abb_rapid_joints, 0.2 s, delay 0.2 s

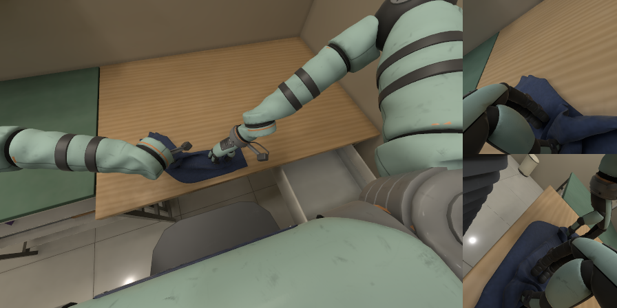R joints 103 55 -123 128 -146 16 -141, 342 -76 825, 0 0 -100, 11 99 0, 21, tips 13 23 104, 18 57 105, 3 57 105. L joints 83 46 -95 129 74 -108 173, 401 91 824, -2 -18 -98, -89 -44 10, 25, tips 13 -21 104, 18 -58 105, 4 -58 105. Torso joints 219. Base. Head -17 56. Camera 138 -21 1320, 40 -16 -90, -29 -96 5
T_ROB_R: MoveAbsJ [102.9,55.3,-122.6,128.2,-146.2,15.9,-141.1], vmax, fine, tool0;
T_ROB_R: g_MoveTo 20.6;
T_ROB_R: Set_thumb [12.7,23.5,103.9];
T_ROB_R: Set_index [17.7,56.5,104.9];
T_ROB_R: Set_middle [3.5,56.8,105.1];
T_ROB_L: MoveAbsJ [82.5,45.7,-94.7,128.9,73.6,-108.5,172.8], vmax, fine, tool0;
T_ROB_L: g_MoveTo 24.7;
T_ROB_L: Set_thumb [12.5,-20.5,104.2];
T_ROB_L: Set_index [17.5,-57.8,105.1];
T_ROB_L: Set_middle [3.7,-57.7,105.0];
Set_torso [219.5];
Set_base [0.0,0.0,0.0];
Set_head [-17.1,56.1];

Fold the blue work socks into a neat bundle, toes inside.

T_ROB_R: MoveAbsJ [104.5,55.6,-122.9,129.0,-145.3,15.8,-140.9], vmax, fine, tool0;
T_ROB_R: g_MoveTo 34.1;
T_ROB_R: Set_thumb [12.5,13.3,104.1];
T_ROB_R: Set_index [17.7,64.7,105.0];
T_ROB_R: Set_middle [3.5,65.0,105.2];
T_ROB_L: MoveAbsJ [83.3,46.4,-94.1,129.7,74.2,-108.2,171.7], vmax, fine, tool0;
T_ROB_L: g_MoveTo 36.7;
T_ROB_L: Set_thumb [12.5,-12.5,104.2];
T_ROB_L: Set_index [17.5,-65.8,105.1];
T_ROB_L: Set_middle [3.7,-66.2,105.0];
